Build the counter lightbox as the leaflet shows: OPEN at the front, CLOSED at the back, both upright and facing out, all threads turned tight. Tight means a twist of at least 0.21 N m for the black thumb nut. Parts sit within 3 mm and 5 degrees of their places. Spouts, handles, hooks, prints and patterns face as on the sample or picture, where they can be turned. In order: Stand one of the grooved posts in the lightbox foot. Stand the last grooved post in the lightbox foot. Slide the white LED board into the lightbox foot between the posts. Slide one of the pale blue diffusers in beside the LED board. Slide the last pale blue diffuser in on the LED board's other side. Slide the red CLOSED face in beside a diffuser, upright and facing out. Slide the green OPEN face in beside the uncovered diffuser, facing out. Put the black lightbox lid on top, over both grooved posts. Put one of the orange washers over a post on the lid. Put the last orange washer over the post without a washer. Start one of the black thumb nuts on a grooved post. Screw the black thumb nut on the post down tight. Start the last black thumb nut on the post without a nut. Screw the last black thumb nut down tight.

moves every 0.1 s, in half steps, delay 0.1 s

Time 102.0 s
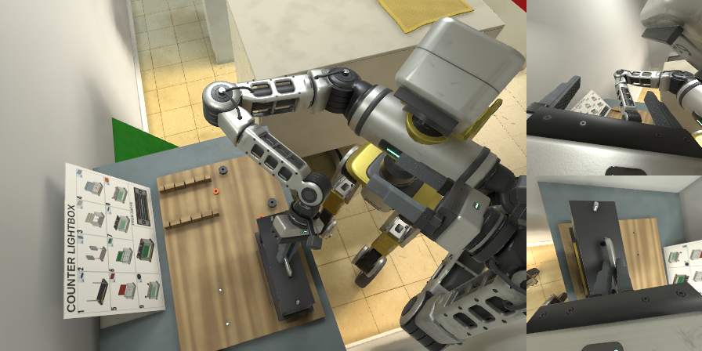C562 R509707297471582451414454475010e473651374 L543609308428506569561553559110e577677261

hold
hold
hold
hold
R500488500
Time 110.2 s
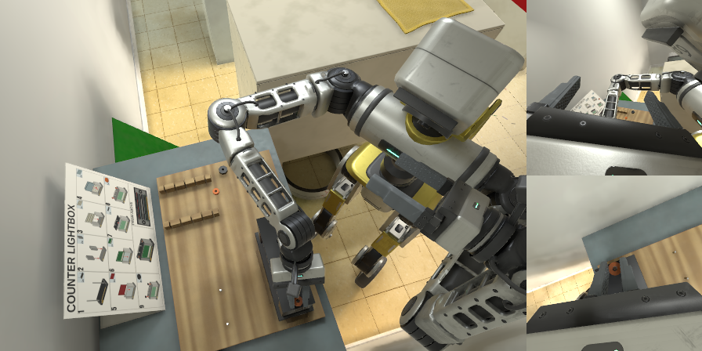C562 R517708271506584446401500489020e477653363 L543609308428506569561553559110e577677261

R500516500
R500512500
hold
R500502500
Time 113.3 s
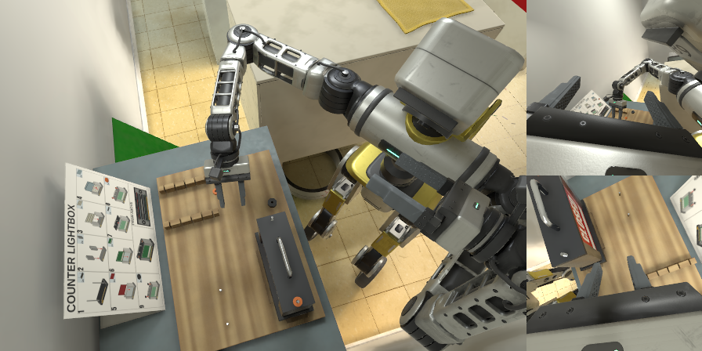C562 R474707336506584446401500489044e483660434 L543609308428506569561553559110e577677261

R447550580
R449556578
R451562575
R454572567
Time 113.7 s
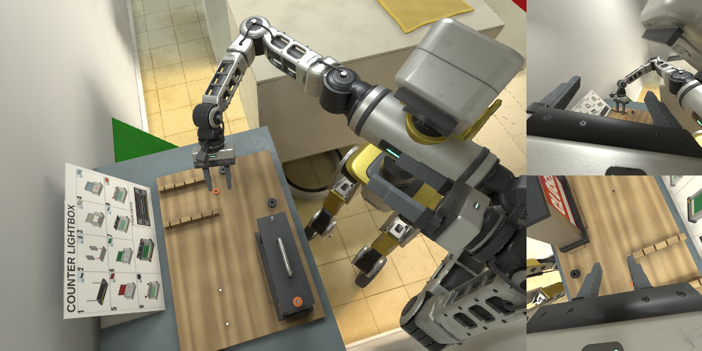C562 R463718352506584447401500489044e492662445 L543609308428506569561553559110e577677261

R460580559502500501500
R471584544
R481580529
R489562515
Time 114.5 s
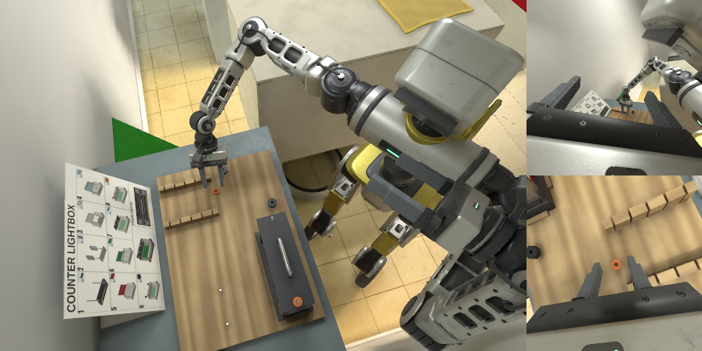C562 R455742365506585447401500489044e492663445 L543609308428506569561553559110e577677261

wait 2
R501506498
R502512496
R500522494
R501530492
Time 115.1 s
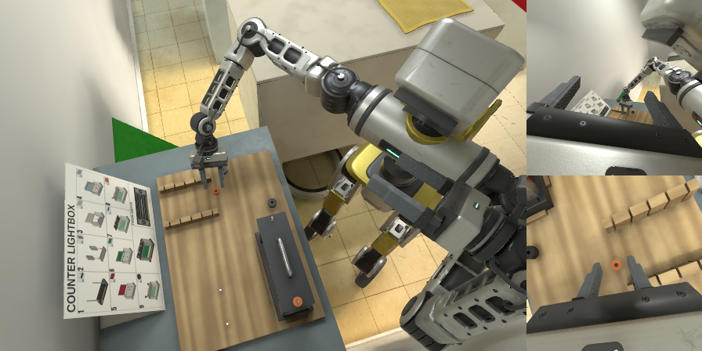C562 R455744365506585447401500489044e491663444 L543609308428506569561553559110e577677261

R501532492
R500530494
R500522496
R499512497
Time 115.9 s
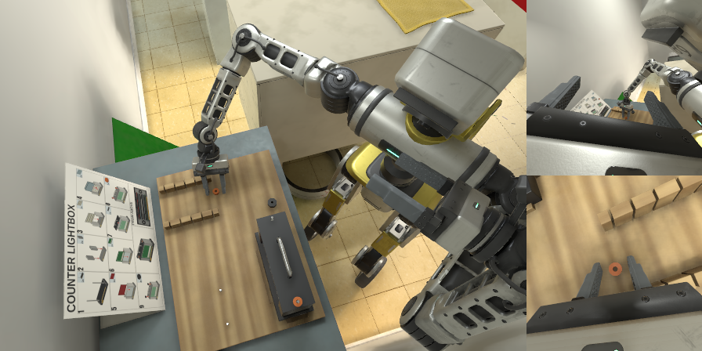C562 R455752363506585447401500489026e488665440 L543609308428506569561553559110e577677261

R500500500500500500474
hold
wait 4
R500488500
R501474498
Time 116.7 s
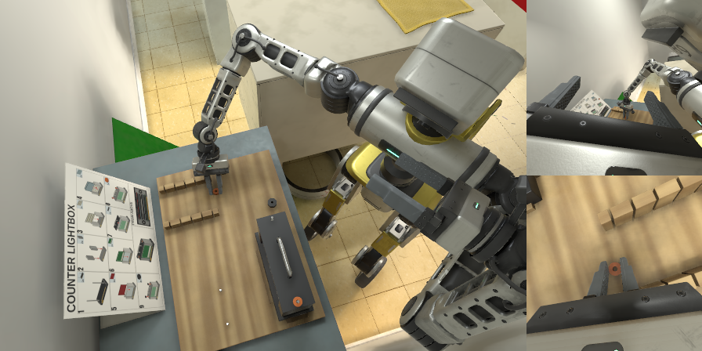C562 R455751363506585447401500489021e488665440 L543609308428506569561553559110e577677261

R508456492
R518444484500498500500
R533430473500494500500
R546424463500490500500
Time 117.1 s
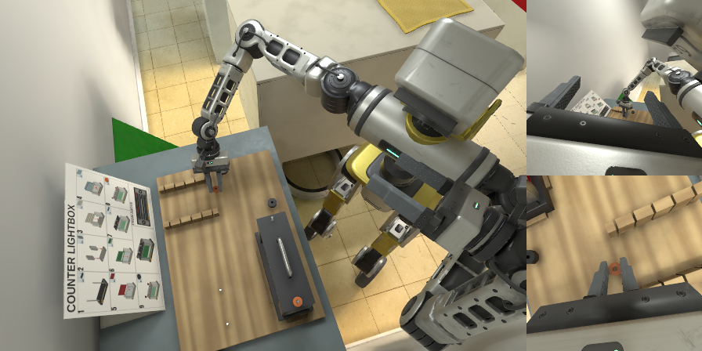C562 R457743361506585447401500489021e490663443 L543609308428506569561553559110e577677261

R554422455500488500500
R558426451500486500500
R560428450500486500500
R563430449501486498500
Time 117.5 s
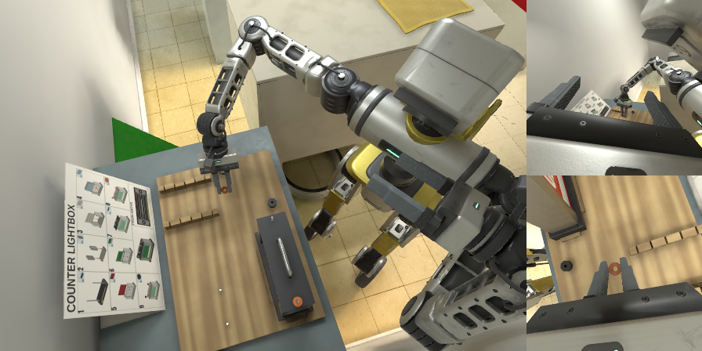C562 R469725351510585448402500480021e491662444 L543609308428506569561553559110e577677261

R563432449499486497500
R564436447498486499500
R566438446500486500500
R569442445500486500500
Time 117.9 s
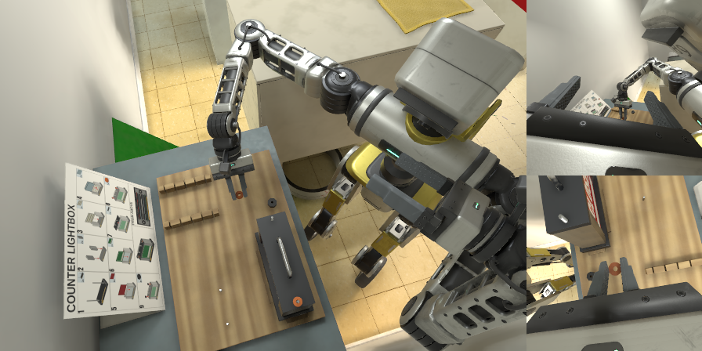C562 R481712341515585449404500471021e487662440 L543609308428506569561553559110e577677261

R571448441498486499500e461486442 Le500498500
R571458441498486499500e462480436
R560482450500488500500
R549506460501490498500
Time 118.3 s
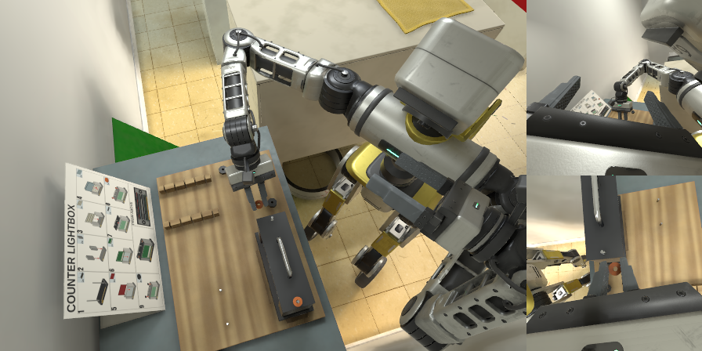C562 R498701328521585452408500460021e478659425 L543609308428506569561553559110e577677261

R529522478
R513526490498496499500
R503518499
hold
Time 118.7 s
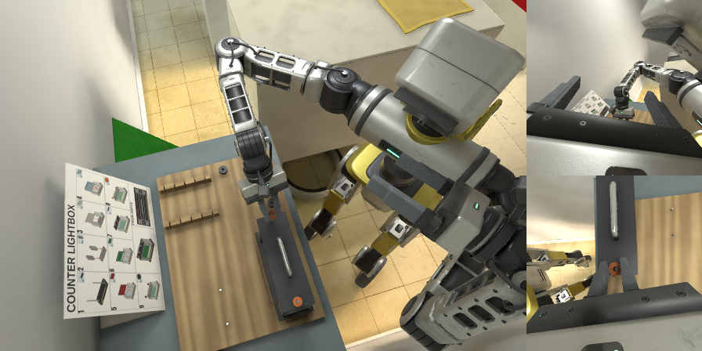C562 R503704324523585452410500457021e476659421 L543609308428506569561553559110e577677261

hold
hold
R500504500
R498508499
R498512499
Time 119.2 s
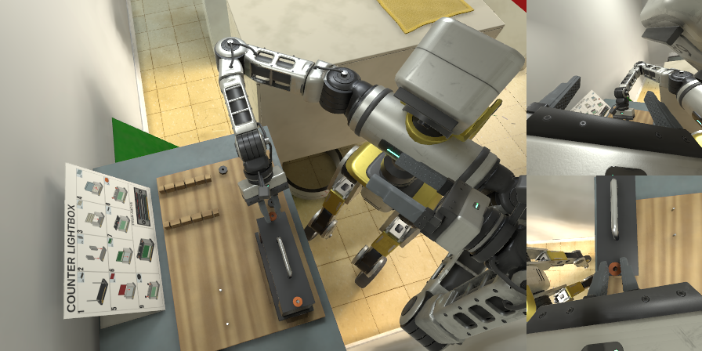C562 R503705324523585452410500457021e476660421 L543609308428506569561553559110e577677261

R499514502
R500516500
R500516500
R500514500
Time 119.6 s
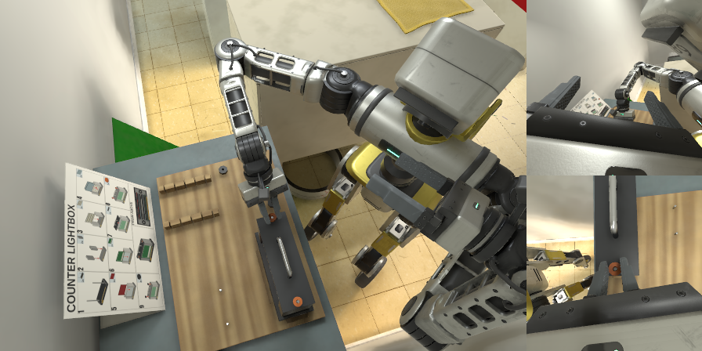C562 R503708324523585452410500457021e476661421 L543609308428506569561553559110e577677261

R500512500
hold
hold
hold
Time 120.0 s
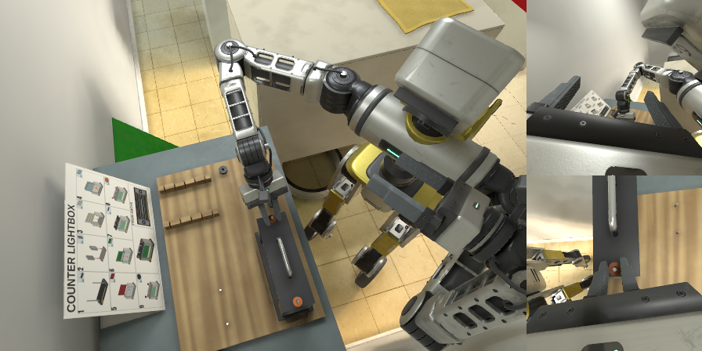C562 R503711324523585452410500457021e476661421 L543609308428506569561553559110e577677261

R500500500500500500519
hold
hold
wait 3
R500486500
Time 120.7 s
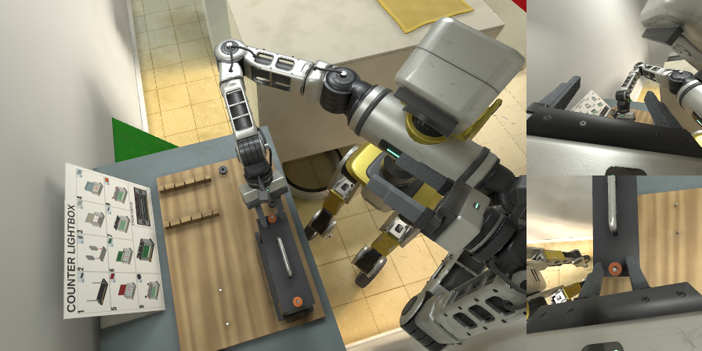C562 R503711324523585452410500457040e476661421 L543609308428506569561553559110e577677261

R499470502502498501500
R501448507504492502500
R503436514507484505505
R502452527510478507500
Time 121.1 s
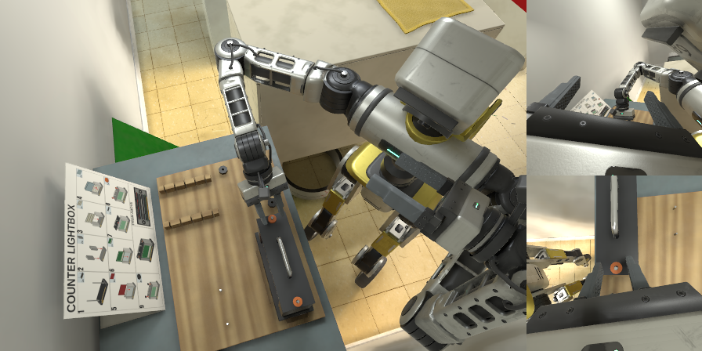C562 R503703325524586455412500453040e476659420 L543609308428506569561553559110e577677261

R503484540512472507500
R501518548514468508500
R502540551513466510500
R502554546512466512500
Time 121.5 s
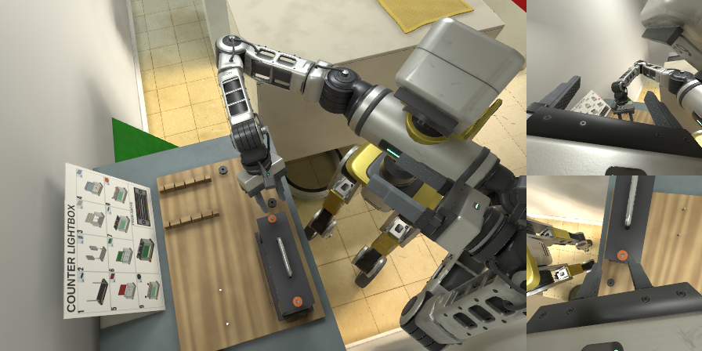C562 R503700332527590466422500438045e476658421 L543609308428506569561553559110e577677261

R502556542512466514500
R499558539513466514500
R497560538512466514500e499504497 Le500498500
R499562534511466515500
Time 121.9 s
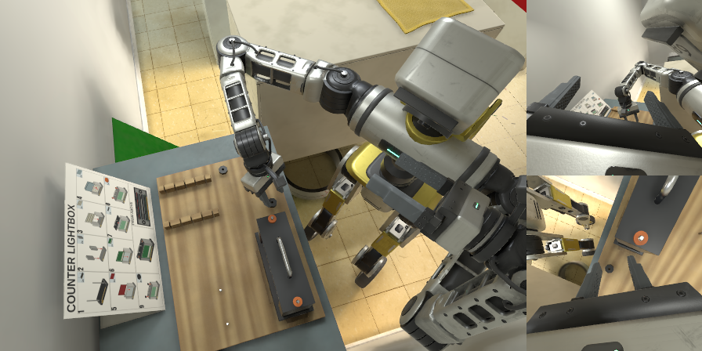C562 R504712341525595481440500420045e477660423 L543609308428506569561553559110e577677261

R499560532508466517500
R498560530508466517500
R497562527506466516500
R497564523506466516500
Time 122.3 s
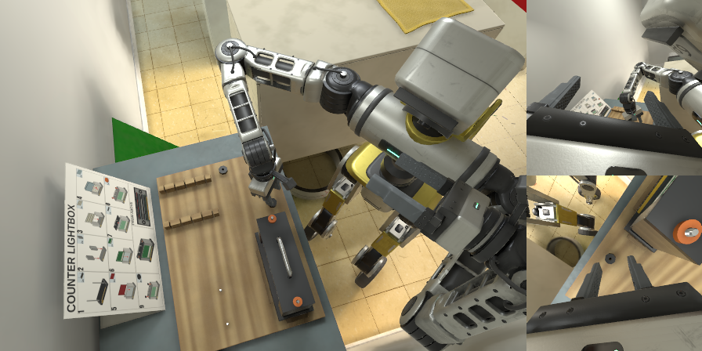C562 R503726349516599494465500406045e476663421 L543609308428506569561553559110e577677261

R496562520506466518500
R496560514504468517500
R498554510500472515500
R498540506500480511500
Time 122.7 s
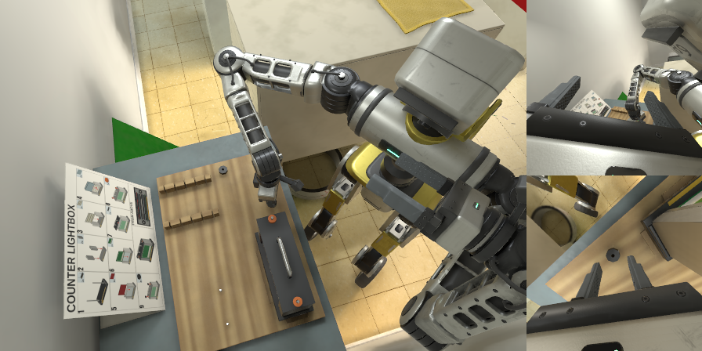C562 R503738353506600500486500401045e475666419 L543609308428506569561553559110e577677261

R498524504501486507500
R498512499
hold
R500500500
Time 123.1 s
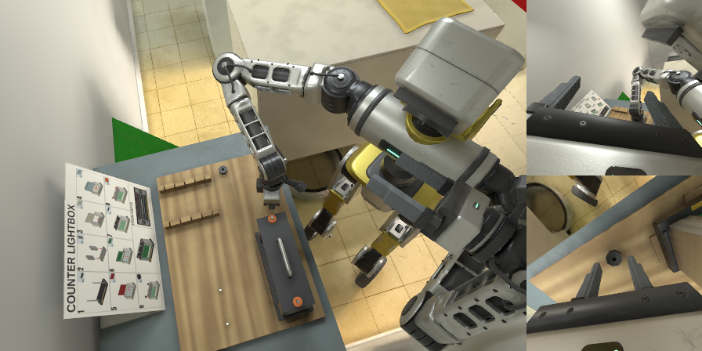C562 R502744353500600500497500400045e475669416 L543609308428506569561553559110e577677261

hold
hold
R500504500
R500510500
R500518500
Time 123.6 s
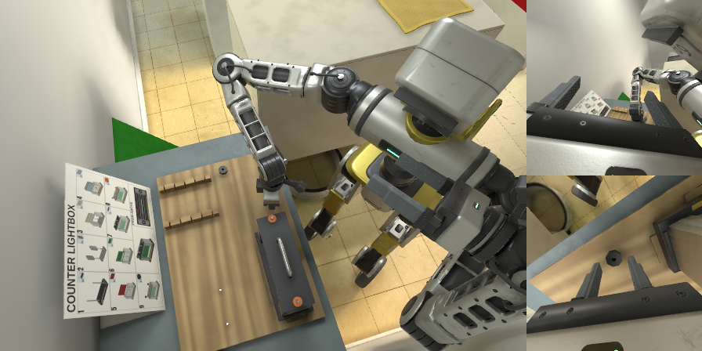C562 R502745353500600500497500400045e475669416 L543609308428506569561553559110e577677261

R500524500e497502492
R500528500
R497526501
R499518502
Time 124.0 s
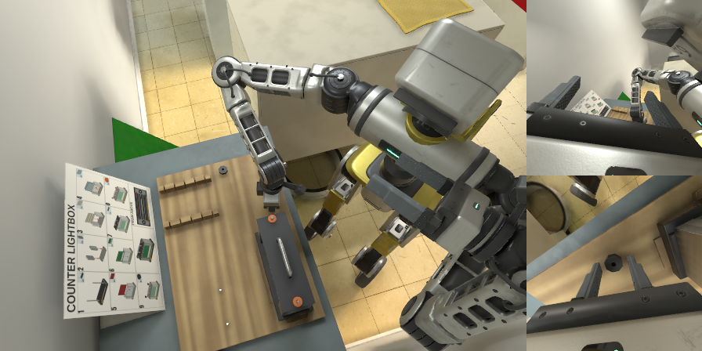C562 R502750353500600500497500400045e474670415 L543609308428506569561553559110e577677261

R500510500
hold
R500502500
R500502500500500500460
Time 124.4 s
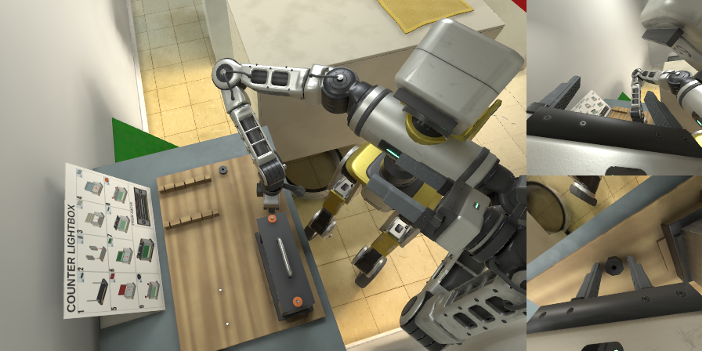C562 R502752353500600500497500400045e474671414 L543609308428506569561553559110e577677261

R500500500500500500460
R500500500500500500460
R500500500500500500490
R500500500500500500490
R500500500500500500490
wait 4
R500486500
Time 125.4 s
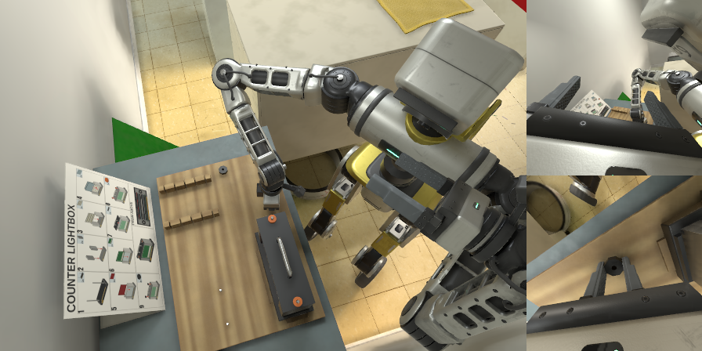C562 R502752353500600500497500400028e474671414 L543609308428506569561553559110e577677261

R500470500500498500500
R501446498500494500500
R502428496500490500500
R501412492500478500500
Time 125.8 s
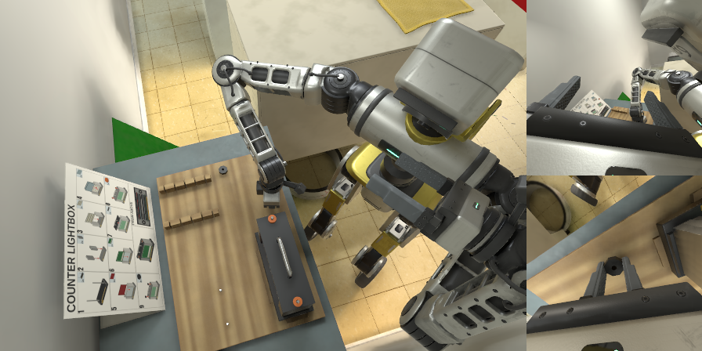C562 R502746353500600500499500400028e474669416 L543609308428506569561553559110e577677261

R503406488500468500500
R504404480500462500500
R505408474502460501500e491460475
R506412466502460501500
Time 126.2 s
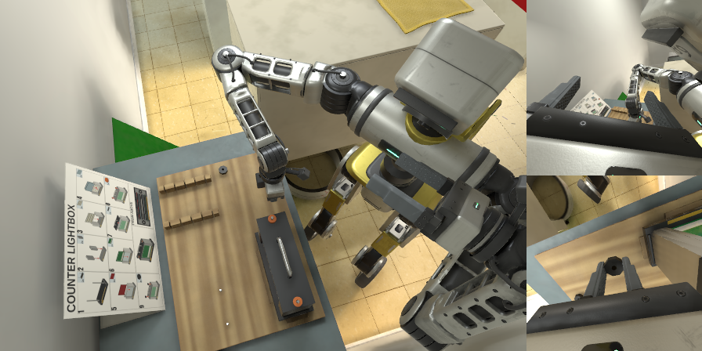C562 R503727351500600500519500402028e474662417 L543609308428506569561553559110e577677261

R508414456500460500500
R510420446501460498500
R511428437500462500500
R513438429500462500500
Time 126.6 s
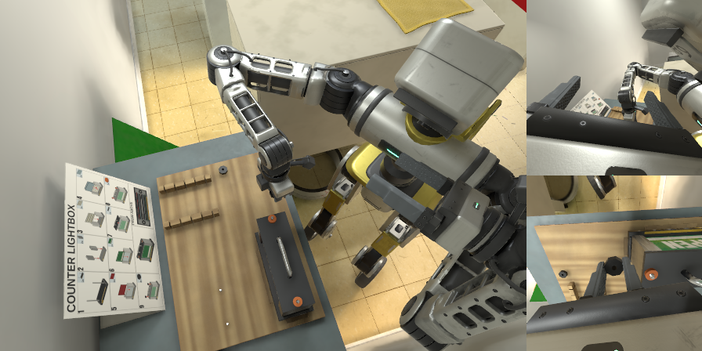C562 R504708342500600500547500412028e472654406 L543609308428506569561553559110e577677261

R515446424500462500500
R515456417500460500500
R516464411500460500500e510476409
R517474407500462500500e517478409
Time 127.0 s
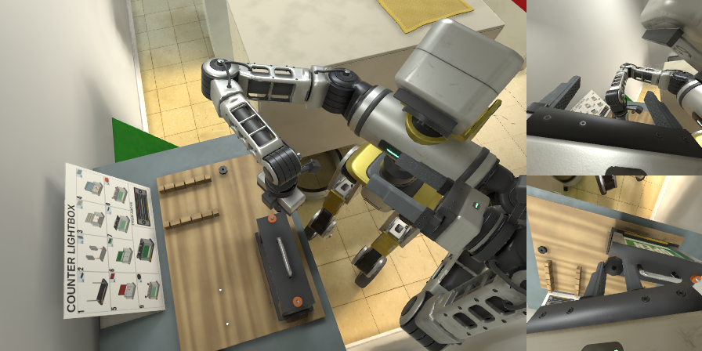C562 R507696326500600501571501429028e472648388 L543609308428506569561553559110e577677261

R516482407497462501500e522484412
R516490407497460501500
R516496407498460499500
R518506406500462500500
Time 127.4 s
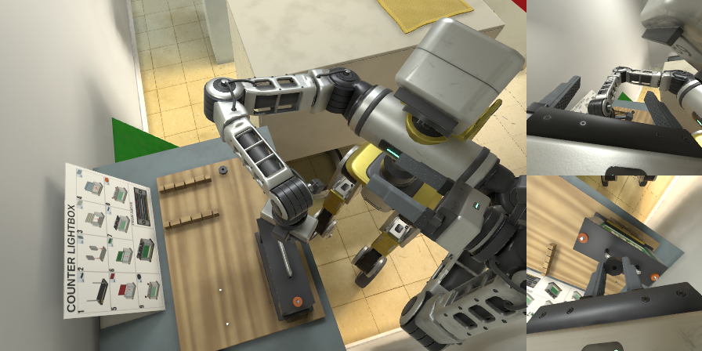C562 R511692306500600500588500453028e476645368 L543609308428506569561553559110e577677261

R516512405500462500500
R516522407497460501500
R515532413497460501500
R512544425497464501500
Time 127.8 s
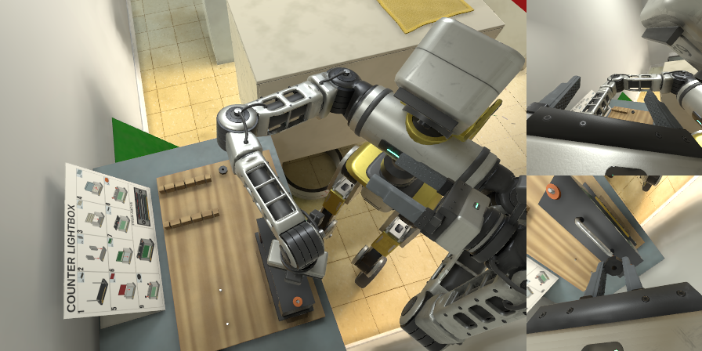C562 R515694286500600501598500480028e485647351 L543609308428506569561553559110e577677261

R508554440500468500500
R504548465500476500500
R502534486497484501500
R499518497
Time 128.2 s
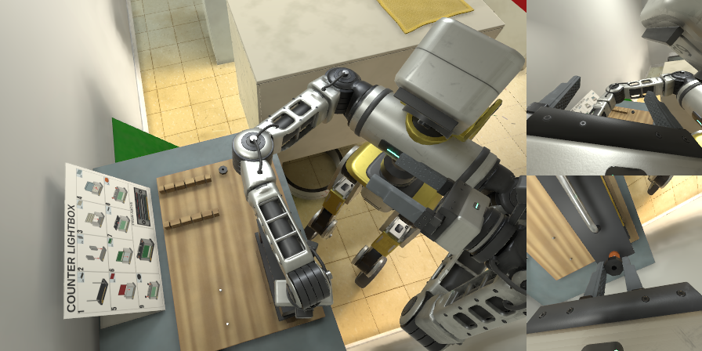C562 R517704273500600501600500503028e492652340 L543609308428506569561553559110e577677261

R498506499500498500500
hold
hold
R499506502
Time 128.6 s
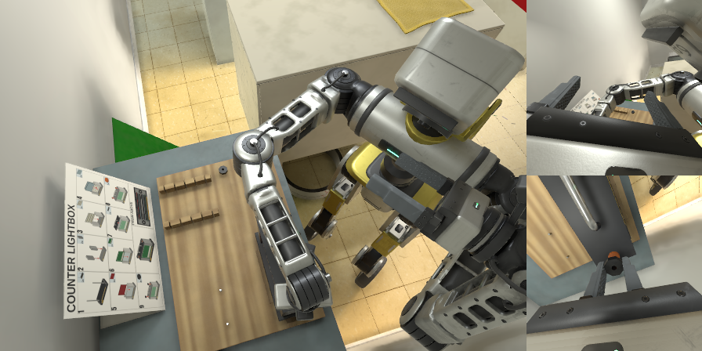C562 R517706273500600500600500507028e492653340 L543609308428506569561553559110e577677261

R501510503
R500512500
R500508500
R500508500
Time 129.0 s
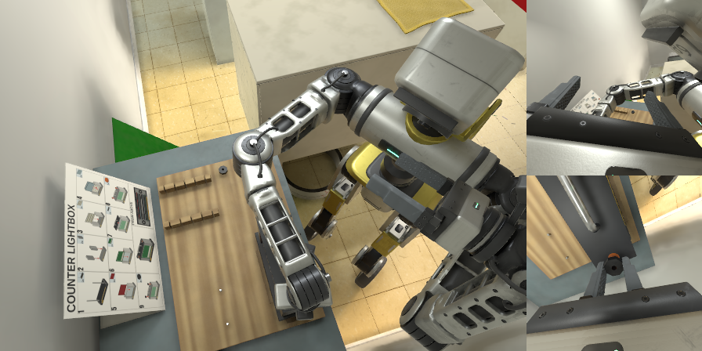C562 R517707273500600500600500507028e492654340 L543609308428506569561553559110e577677261

R500506500
R500504500
hold
hold
R500502500500546500500
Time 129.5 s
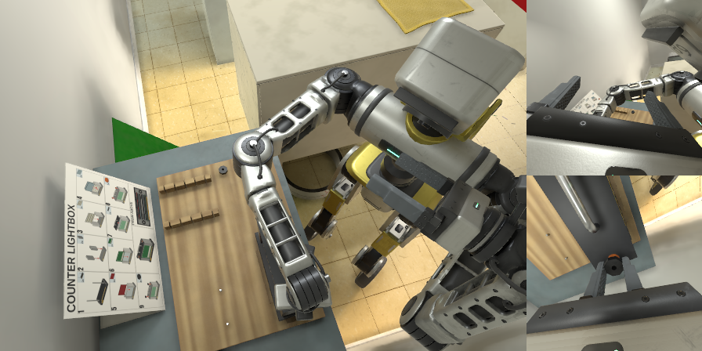C562 R517709273500600500600500507028e492655340 L543609308428506569561553559110e577677261

R500502500500592500500
R500502500500612500500
R500502500500614500500e502488501
R502502501500614500500
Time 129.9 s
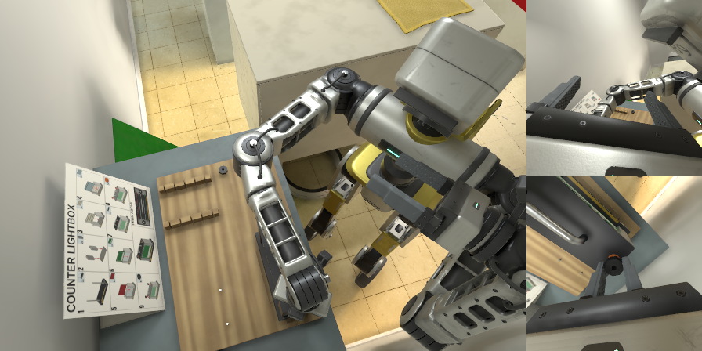C562 R517709273500600500589500455028e492654340 L543609308428506569561553559110e577677261

R502502501500614500500
R502502501500614500500
R502502501499614502500
R503502499499614502500
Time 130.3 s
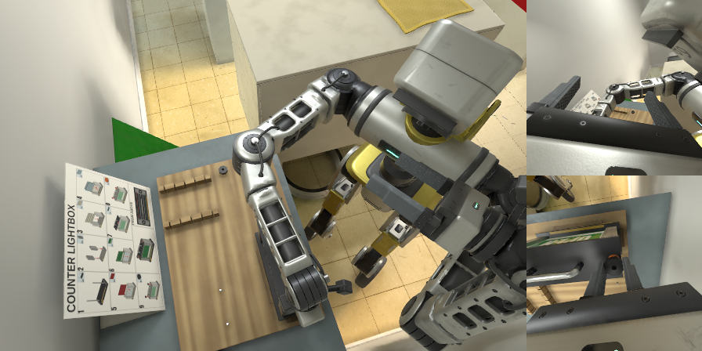C562 R517709273500600500517500401028e492652341 L543609308428506569561553559110e577677261

R503502499500614500500
R503502499499614502500
R501502498499614502500
R501502498500614500500
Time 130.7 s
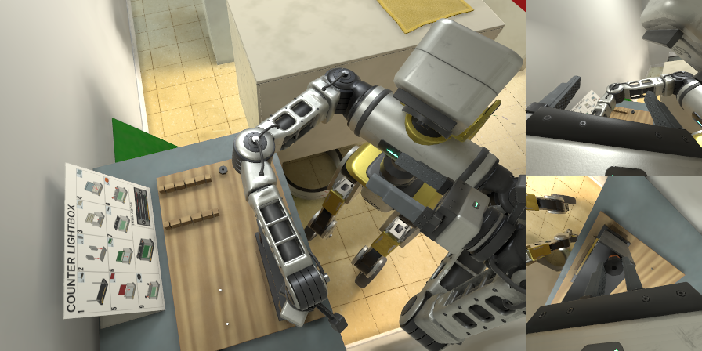C562 R517709273500600500446500416028e492651341 L543609308428506569561553559110e577677261

R501502498499614502500
R501502498499614502500
R501502498500614500500
R501502498499614502500
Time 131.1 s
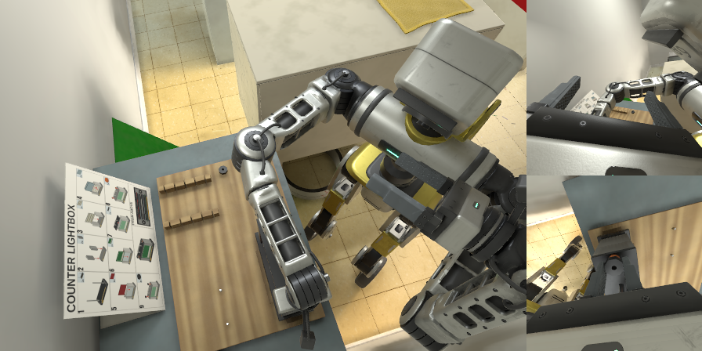C562 R517709273500600500401500483028e492650341 L543609308428506569561553559110e577677261

R499502497499614502500
R499502497500614500500e505484498
R499502497500614500500
R499502497499614502500
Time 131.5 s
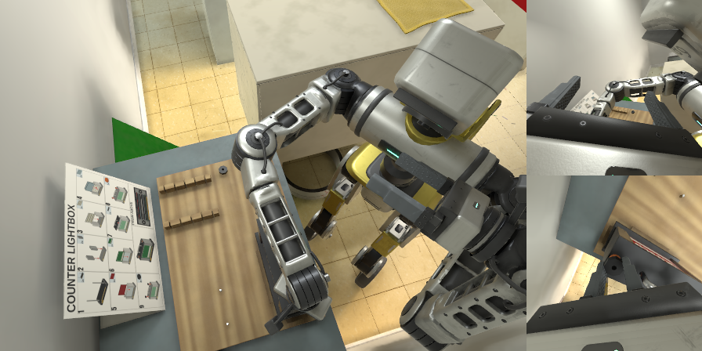C562 R517709273500600500421500561028e493648341 L543609308428506569561553559110e577677261

R499502497499614502500
R499502497500614500500
R498502499500614500500
R498502499500614500500
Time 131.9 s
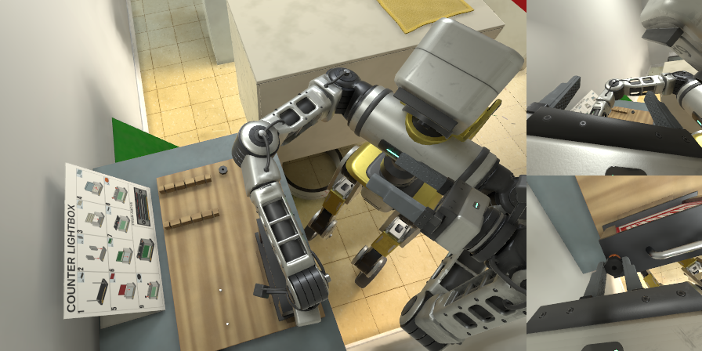C562 R517709273500600500492500600028e494645341 L543609308428506569561553559110e577677261

R498502499502610501500
R498502499502590501500
R498502499500564500513
R498502499500534500500
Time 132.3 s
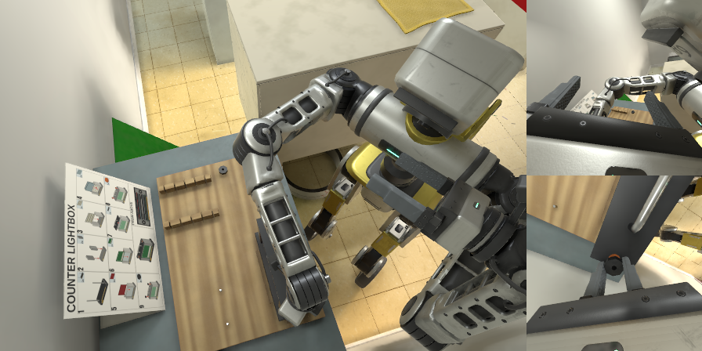C562 R517709273500600500563500577028e495643340 L543609308428506569561553559110e577677261

hold
hold
hold
hold
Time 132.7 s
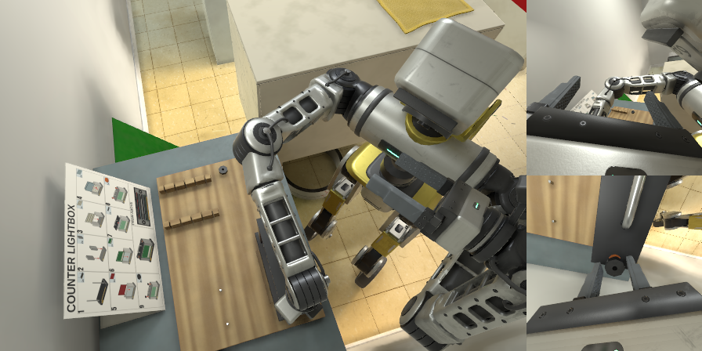C562 R517709273500600500574500567041e495642341 L543609308428506569561553559110e577677261

R500500500500454500500
R502500501500408500500
R500500500500388500500
R500500500500386500500
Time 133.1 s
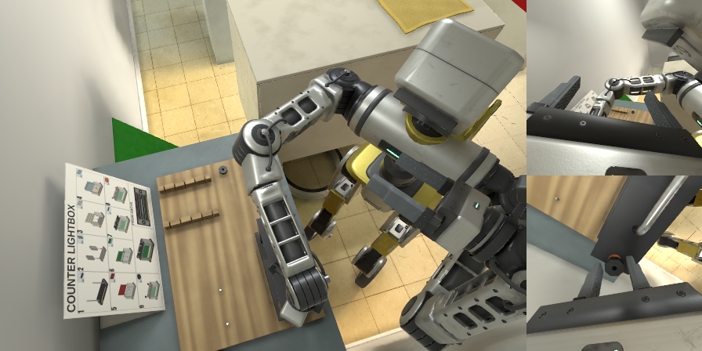C562 R517709273500600500540500592041e494643341 L543609308428506569561553559110e577677261

R500500500500386500500
R500500500500386500500
R500500500500386500500
R500500500500386500500
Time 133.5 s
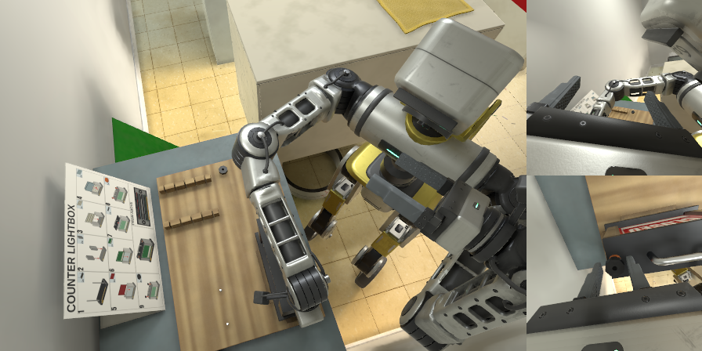C562 R517709273500600500459500591041e493646341 L543609308428506569561553559110e577677261

R500500500500386500500
R500500500500386500500
R500500500500386500500e500500500
R500500500500386500500
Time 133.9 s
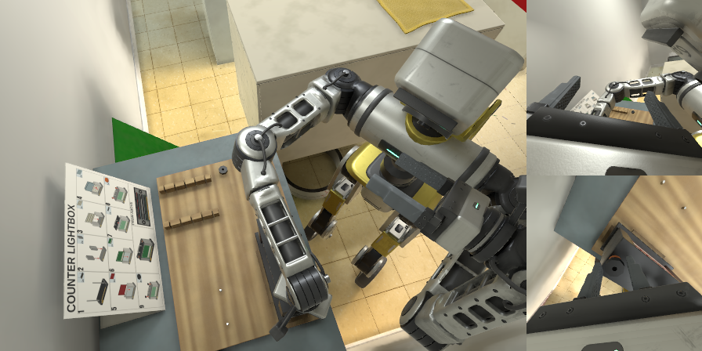C562 R517709273500600500405500531041e493649340 L543609308428506569561553559110e577677261

R500500500500386500500
R500500500500386500500
R500500500500386500500
R502500501500386500500
